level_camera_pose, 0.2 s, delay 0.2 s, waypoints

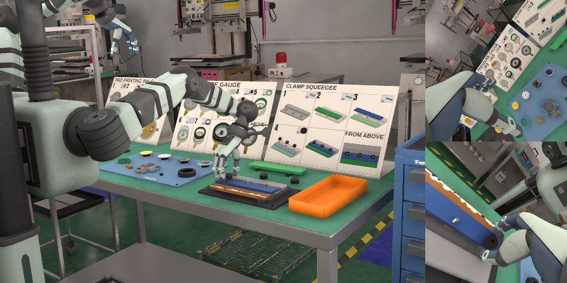R 21 448 1407, 1 100 0, -79 1 -62, 34, tips 13 16 104, 20 63 105, 6 63 105, -8 33 55. L -290 80 1609, 0 100 0, -64 0 -77, 81, tips 13 10 103, 18 -89 104, 3 -89 105, -11 -90 102. Base. Camera 1298, -1 24 97, 100 6 0
R505612602501600500421501438034t500500500i500500500m500500500r500500500 L428520652500600500436500423081t500500500i500500500m500500500r500500500 B500500500

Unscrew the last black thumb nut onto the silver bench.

R506612601500600500411500455035
